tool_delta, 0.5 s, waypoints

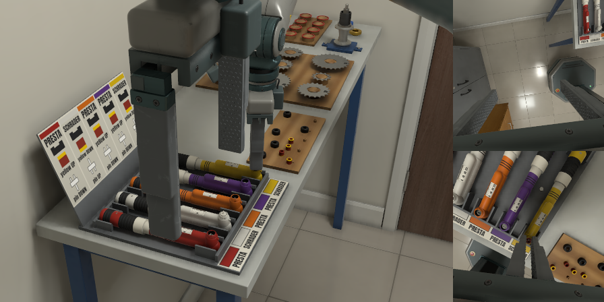R 63 631 979, 0 100 0, 0 0 100, 10. L -20 290 426, 0 100 0, 38 0 92, 128. Base. Camera 1542, 0 53 85, 100 -1 0

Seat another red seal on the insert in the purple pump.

R500500498500500499515 L500501500500500500500 B500500500
